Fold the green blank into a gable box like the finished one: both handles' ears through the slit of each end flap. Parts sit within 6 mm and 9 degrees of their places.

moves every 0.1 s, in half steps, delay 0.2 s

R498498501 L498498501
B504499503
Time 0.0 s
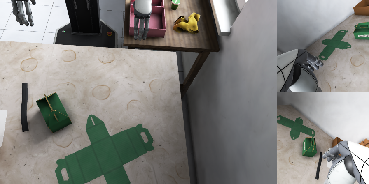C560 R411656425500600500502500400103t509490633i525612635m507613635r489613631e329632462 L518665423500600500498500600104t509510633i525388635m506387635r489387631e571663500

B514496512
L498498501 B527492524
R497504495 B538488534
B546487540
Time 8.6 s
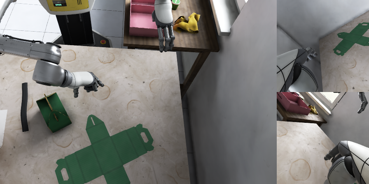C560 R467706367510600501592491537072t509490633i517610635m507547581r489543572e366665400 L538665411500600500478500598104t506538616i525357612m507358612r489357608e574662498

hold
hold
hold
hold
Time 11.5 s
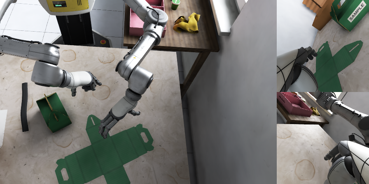C560 R465705368508600504592491538072t509490633i517610635m507547581r489543572e366664400 L502719326515591461584509554104t506538616i525357611m507358612r489357608e536677442

L483514466480514481500e461504476
L491506484
L498498497
L499496503497500499500
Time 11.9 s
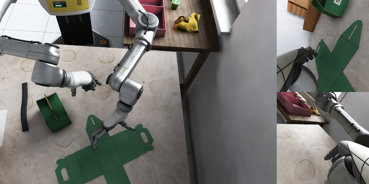C560 R465705368508600504592491538072t509490633i517610635m507547581r489543572e366665400 L498724317522582448590504544104t506538616i525357611m507358612r489357608e529677438

hold
L499498503
hold
hold
L498496505
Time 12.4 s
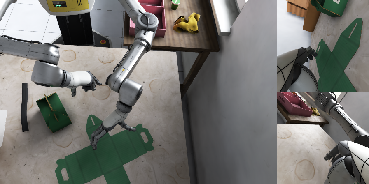C560 R465705368508600504592491538072t509490633i517610635m507547581r489543572e366665400 L498724316522582447590504544104t506538616i525357611m507358612r489357608e529677438

hold
L498496505
hold
hold
Rt500503501i499499501 L499534503
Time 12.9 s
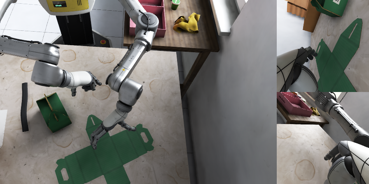C560 R465705368508600504592491538072t509490633i517610635m507547581r489543572e366665400 L498723317522582447590504544104t506538616i525357611m507358612r489357608e530677438

Rt501507501i499495501 L499566503
Rt502510501i500492501 L499568503
Rt502510500i500491500 L497544502
Rt501509500i500490500 L497526504
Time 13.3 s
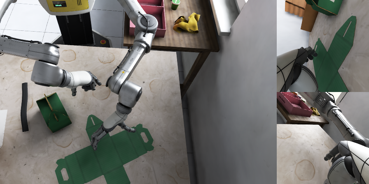C560 R465705368508600504592491538065t509495634i516607636m507547581r489543572e366665400 L499732317522582447590504544104t506538616i525357612m507358612r489357608e528683438

Rt502509498i500490497 L498516505
Rt502510494i500490493
Rt502510491i500490491 Lt500501499
Rt502509490i500491491 L499504503i501501501
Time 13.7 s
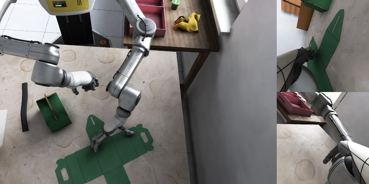C560 R465705368508600504592491538045t512508633i516592634m507547581r489543572e366665400 L498737317522582447590504544104t506539615i524357611m507358612r489357608e528685438

Rt502509494i501491495 Lt500501499
Rt501507497i500496498 Li502501501
Rt500500499i500497499
hold
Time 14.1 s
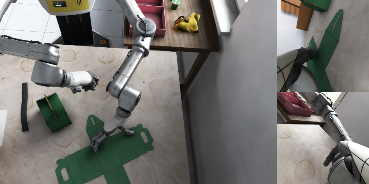C560 R465705368508600504592491538026t515521623i517580624m507547581r489543572e366665400 L498737317522582447590504543104t506539615i524357611m507358612r489357608e528686438

R501498502t500499500 Li502502501
Rt500503500i500499500
hold
Rt500501500 Li503502502
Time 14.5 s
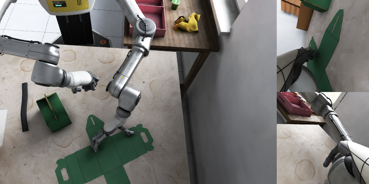C560 R465705368508600504592491538026t515520622i517578623m507547581r489543572e366665400 L498737317522582447590504543104t506539614i524357611m507358612r489357608e528686438

Rt500503499i501495499m500500499r500500499
Rt500501500i500499500 L505504513
Rt500501500i500501500 L514504533500498500500i503502502e535498517
L525506557
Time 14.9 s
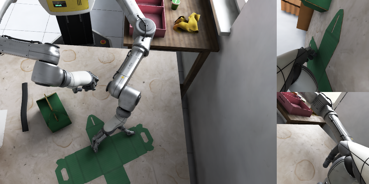C560 R465705368508600504592491538021t515524622i517575623m507547580r489543571e366665400 L498737317522582447590504544104t506539615i524357611m507358612r489357608e529686439

Rm500500501r500500501 L533506576
L539504586
L538506589i503503503
L535506588
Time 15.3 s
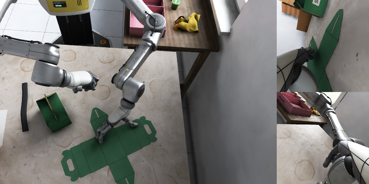C560 R466705368508600504592491538022t515523622i517577623m507547580r489543571e366665400 L505737331523581447589504544104t506539614i525357611m507358612r489357608e545684450

L533504589503498501500i502504503
L533506589
L531506588i502504503
L530506591i502504503
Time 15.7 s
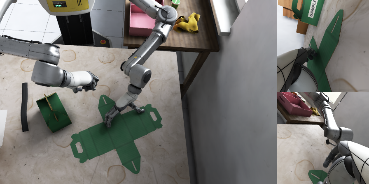C560 R466705368508600504592491538022t515523622i517577623m507547581r489543572e366665400 L512737349523582447589504545104t506539614i525357611m507358612r489357608e559685465

L527506590502502499500
L527506590i502505503
L527506590502504499500
L525506591i503505503
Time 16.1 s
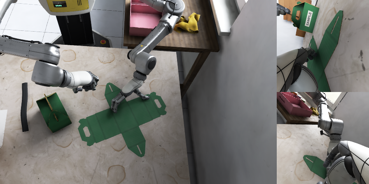C560 R466705368508600504592491538022t515523622i517577623m507547581r489543572e366665400 L518737367523581446589504544104t506539614i524357611m507358612r489357608e568683481

L525506591502504499500e528470576
L524506592502506499500
L524506592503506501500
R498500501 L520506585503506501500i504503502
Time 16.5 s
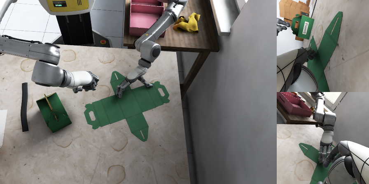C560 R466705368508600504592491538022t515523622i517577623m507547581r489543572e366665400 L523737383521581446591504542104t506539614i524358612m507358612r489357608e574679494

L516506571502506499500
L511498549
L505486525
L499464507
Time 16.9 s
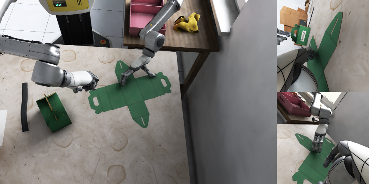C560 R466705368508600504592491538022t515523622i517577623m507547581r489543572e366665400 L527737400519581445592505538104t506539614i525358612m507358612r489357608e577670511

L498440501502500499500i500500501
L497442502i498497499
L497468502i497497498
hold
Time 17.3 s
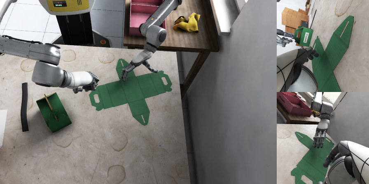C560 R466706368508600504592491538022t515523622i517577623m507547581r489543572e366665400 L527729400519582446592504538104t506539615i527360614m507358612r489357608e577665512

hold
hold
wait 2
R497498502 L496498500
hold
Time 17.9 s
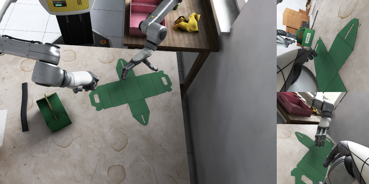C560 R466705368508600504592491538022t515523622i517577623m507547581r489543572e366665400 L527727401519582446592504538104t506539615i525358612m507358612r489357608e577663513

R497498502
R497498502
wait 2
Lt500497503i498503505m499508504r500502501
Lt501490509i496512513m498537510r499522511
Lt502480514i494519517m499574496r498570507
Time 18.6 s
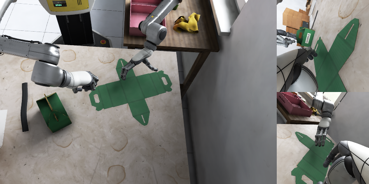C560 R465705368508600504592491538022t515523622i517577623m507547581r489543572e366665400 L527727400519582446592504538104t506539615i525358612m507358612r489357608e577663512

Lt503477514i494522515m501579470r500591475
Lt502483509i496518510m501552461r501568452
Lt501490504i498512505r503527460
hold
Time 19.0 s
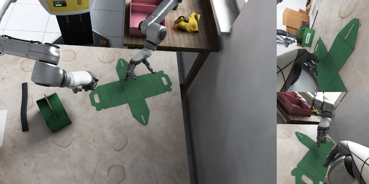C560 R465705368508600504592491538022t515523622i517577623m507547581r489543572e366665400 L527727400519582446592504538090t508517630i518379631m505443599r487444601e577663512

Lm501501496r501501495
R498500501 L501498502t501497501i500502501
R501506502500502500500 L514494501506502503500t501494501i500505501m500500499
R502514503500504500500 L530492501513502507500t501492501i499508501
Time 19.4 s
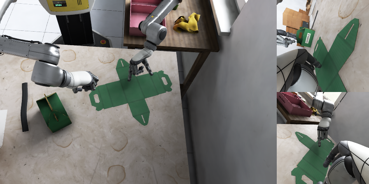C560 R465705368508600504592491538022t515523622i517577623m507547581r489543572e366665400 L527727400519582446592504538074t509511633i517389635m506453581r489456572e577663512

R505524504497504499500 L546488500518502508500t502490501i500509500
R505532504497504499500 L555486499524504510500i500510499
R506534506500504500500 L557484500526504511500i500510497
R505534504500504500500 L556486501526504511500t501497498i500510494
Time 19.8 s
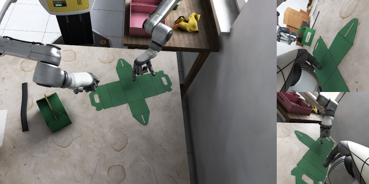C560 R466709368508600503593491536022t515523622i517577623m507547581r489543572e366666400 L533726401515586452593505537060t510502635i516398636m506453580r489457571e576659512

R505532504500504500500 L558488502526504511500t501494499i500509492
R502532503500504500500 L560488501527504512500t502492496i500509491
R499534503 L560490501527504512500t502491493i500509494
R499532503 L559492499526504511500t502490490i500504497
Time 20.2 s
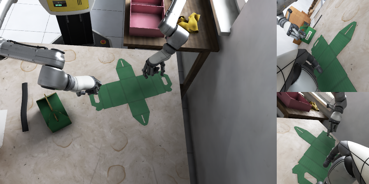C560 R468717369508600503594492533022t515523622i517577623m507547581r489543572e366671400 L547724401505595470594506535044t511493634i516414628m506453580r489457571e576660506

R499530503 L561494498526504511500t502490492i500503500
R498526501 L559498499525504511500t501492497i500501500
R498522501 L547510502520502507500t499495503i501509498m500500499r500500499e486520446
R498520501 L531522503515502503500t499504502i500501500m501500500r500499500e487516452
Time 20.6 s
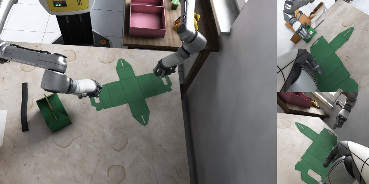C560 R468724369508600503594492532022t515523622i517577623m507547581r489543572e366675400 L559722401495599488594509533027t515480623i517421624m506453580r489457571e574664496

R497518504 L515530503t500502498r500500501
R497514502 L503530501t500499497m500500501r500500501
R497508502 L499520503t501497497i500499500
Lt501497499
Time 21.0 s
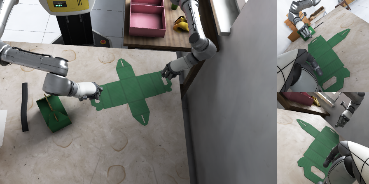C560 R468728369508600503594492532022t515523622i517577623m507547581r489543572e366678400 L565727402491600497594509532027t514481625i517423624m507453580r489456571e572666491

Lt500497500
Lt500498500
R498498501 L498498501
R501506502 L497508499501500502500
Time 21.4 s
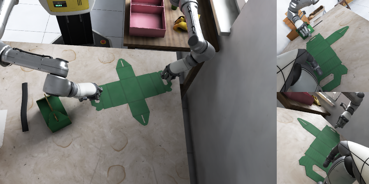C560 R468730369508600503594492532022t515523622i517577623m507547581r489543572e365678400 L565729402492600497594509532023t515477622i517422624m507453581r489457572e572667491

R503516501e510506501 L497518499
R503522501 L495522498
R504518503 L495518498
R502516503 L494514501
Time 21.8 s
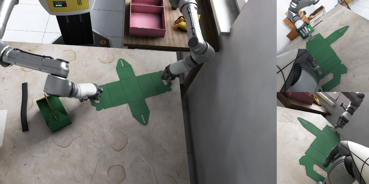C560 R469732368508600503594492532022t515523622i517577623m507547581r489543572e366679400 L565732402491600498594509532023t515476622i517422624m507453581r489457572e572669489

R500512504 L495510503
L495504503
R499504503
Rt500500501
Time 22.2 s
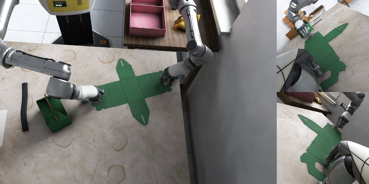C560 R469735369508600502594492532022t515524621i517577623m507547581r489543572e367681400 L565735401491600497594509532022t515476622i517422624m507453581r489457572e572670489

Lt500500501
hold
R503502505 L493502499
R507500505 L487500498
R510500506501500497500 L485500497
R510500506t500501501 L487500498
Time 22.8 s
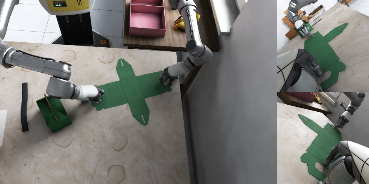C560 R470735369508600502594492532022t515523622i517577623m507547581r489543572e368681400 L564735401492600498594509532023t515477622i517422624m507453581r489457572e572670489

R506502506 L490500499t500499501
Rt500502501
R502500503 L495500498
R502498503500500500500 L495496498500500500500
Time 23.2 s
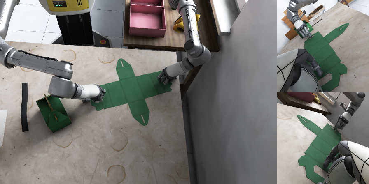C560 R472734370508600502594491532024t515522622i517577623m507547581r489543572e369681400 L562735401492600498594509532024t515478622i517422624m507453581r489457572e572670489

R502494503499500503500t501504500 L493492499501500497500t501497501
R502490503497500506500t501505500 L493490499502500492500t501496500
R505486504495500512500 L493486499505500488500t501495500
R506482506495500516500t501506499 L488482500505500484500t501494499
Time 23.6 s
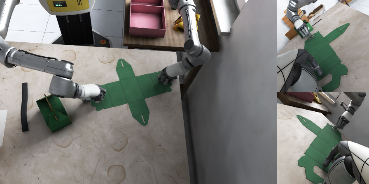C560 R472734370506600502595493532024t515521623i517577623m507547581r489543572e370679400 L562734400493600498594507533026t515479624i517422624m507453581r489457572e572669489

R508482507495500519500 L487480498505500481500
R511482508493500520500t501507498 L485482497506500478500t501493498
R514484508491500521500 L482484496508502477500t502492498e490478483
R517486509492500523500t502508498e558466506 L481484495506502478500t502491497
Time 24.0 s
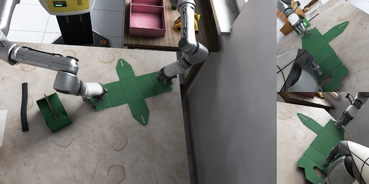C560 R472732370496600499595504532025t515521624i517577623m507547581r489543572e374675400 L561732400504600502594496533026t515480624i517422624m507453581r489457572e572666489

R514488508493498520500t502510498e552470508 L481486495505500481500t502490497e491486480
R511490508495498512500 L485490497504500486500t502489497
R494496501501500497500t502510497 L502496503499500503500t502490498
R476494493505500481500t500498500 L520494507495500519500t500502501
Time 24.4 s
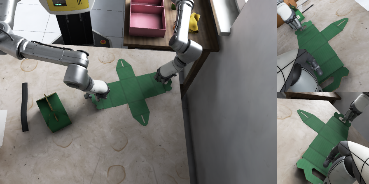C560 R474729371479598493592522531020t516525622i517577623m507547581r489543572e384667401 L559729400520598507592479532021t516475622i517422624m507453581r489457572e570661486

R466502492510500472500t499495501 L528502514490500528500t499505502
R465510490510500469500 L529510511489500529500t499506501
R473514492512500468500 L526512511490500531500
R479510496511500471500t500498500 L518510508489500529500
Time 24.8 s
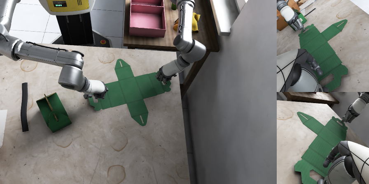C560 R471729370493600497594508532020t516526622i517577623m507547581r489543572e372673400 L563729401507600503594493533020t516474622i517422624m507453581r489457572e572665490

R487504498505500481500t500499500 L507504505492500518500
hold
hold
R498500501 L498498501
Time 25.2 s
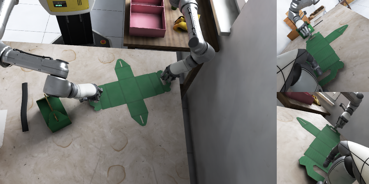C560 R468731368510599503594490532022t515524622i517577623m507547581r489543572e364680400 L566731402490599496594511532022t515476622i517422624m507453581r489457572e572669490

hold
R494504501 L496502500
R491506500 L490504499
R490508499e500500500 L487506498
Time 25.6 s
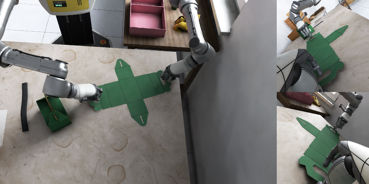C560 R468731368510599503594490532022t515524622i517577623m507547581r489543572e364680400 L566731402490599496594511532022t515476622i517422624m507453581r489457572e572669490

R493508499 L487506498e497500486
R504504503 L485502497e497498486
R513500507 L481498495500500500500
R514498508 L482498496
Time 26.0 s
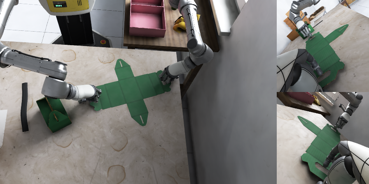C560 R467733368510599503594490532022t515524622i517577623m507547581r489543572e364680400 L564733401490599497594511532022t515476622i517422624m507453581r489457572e572668489

R510496506 L487496498
R505492504 L491492500
R502488503 L494488501
R501482502 L496482500
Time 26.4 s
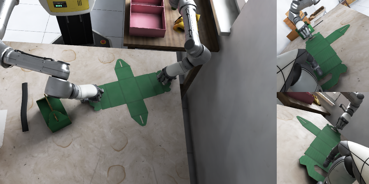C560 R470733369510599503594490532023t515523622i517577623m507547581r489543572e366680400 L561733400490599497594511532024t515477622i517422624m507453581r489457572e572668489

R501478502 L496478500t500498500
R502474503t500502500 L494474501
R502474503 L493474499t500497500
R500482504 L493482499
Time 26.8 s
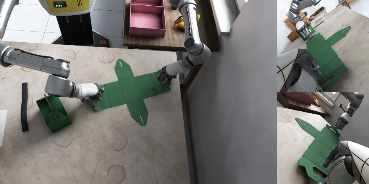C560 R470730369510599503594490532023t515523622i517577623m507547581r489543572e366678400 L560730400490599497594511532024t515477622i517422624m507453581r489457572e572667490

R499492503t501502500
L498498501
hold
hold
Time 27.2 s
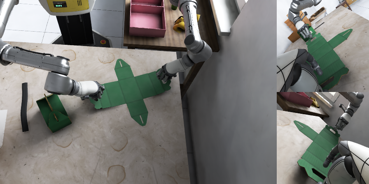C560 R471727369510599503594490532022t515523622i517577623m507547581r489543572e367677400 L560727399490599497594511532023t515476622i517422624m507453581r489457572e572666490

hold
R501490502t501502500 L493490499
R505482504 L488480500
R510468506502500499500 L485468497
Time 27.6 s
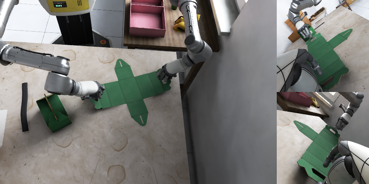C560 R471726369510599503594490532022t515523622i517577623m507547581r489543572e367677400 L559727399490599497594511532022t515476622i517422624m507453581r489457572e572666490

R516458507501500497500 L479458496499500503500
R525446511500500496500e522472499 L471444493
R534438516502500495500 L462436489500500504500
R542434518502500495500 L456434486498500505500e492478486
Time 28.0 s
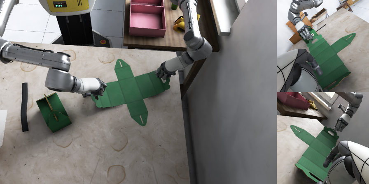C560 R475718371511599503594488532022t515524622i517577623m507547581r489543572e369673400 L555718398489599496594512532023t515476622i517422624m507453581r489457572e572663490

R546440518503500494500 L450440484497500506500
R549448519502500492500 L447448483496500509500
R550456520503500489500 L445456483497500511500
R553460521504500486500 L442460482496500514500
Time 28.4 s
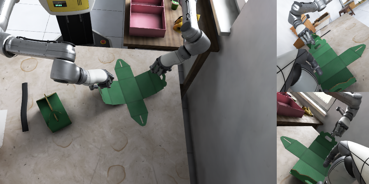C560 R485706374516599505593483532022t515524622i517577623m507547581r489543572e377667400 L545706395484599495593517532022t515476622i517422624m507453581r489457572e571659488

R553466521504500486500 L440464483496500514500
R550474520504500486500t500501499 L446472484495500512500e493500483
R544480517505500488500 L456480486495500512500e493500488
R522490511502500492500 L474490494
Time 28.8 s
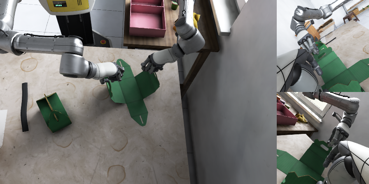C560 R495699378523597508592475531021t515525622i517577623m507547581r489543572e382667401 L535699391476597493592525532022t515476622i517422624m507453581r489457572e570659486

R498496501 L497498502
R467506491498500501500 L525506511
R445512483e462504494 L550512520501500497500
R431520479t500499500 L565520523t500500501
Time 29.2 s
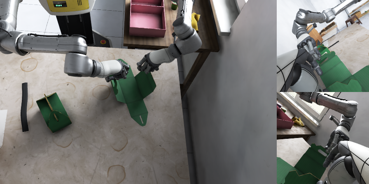C560 R497698379527596509591471531021t516525621i517577623m507547581r489543572e384668401 L532698390472596491591529531022t515475622i517422624m507453581r489457572e570659486

R427524479 L569522526e506512510
R423522476501500497500t500499501 L570520527499500503500t500501500e506510510
R427516479501502493500t500501501i500499501 L569518526497500506500t500498499i500502500e505516504
R442514494491504491500t500500501i500500501 L554514511497500506500i500501500e499520489
